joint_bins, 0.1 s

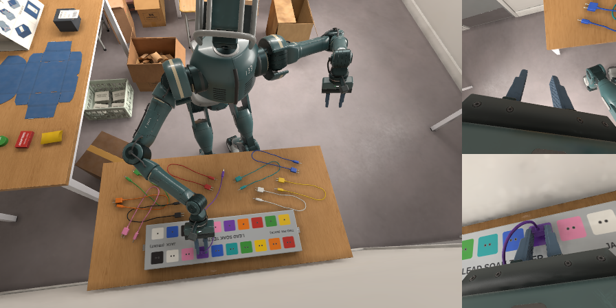R joints 64 48 -72 84 -147 59 62, 656 -331 75, 70 -19 -69, -26 -97 0, 21. L joints 120 98 -88 136 -89 103 0, 314 398 256, 35 13 -93, -52 -79 -31, 42. Torso joints 304. Base. Camera 697 -267 1045, -37 18 -91, 36 93 4

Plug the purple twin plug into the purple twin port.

128 128 128 128 128 128 128 1 128 128 128 128 128 128 128 98 128 128 128 128
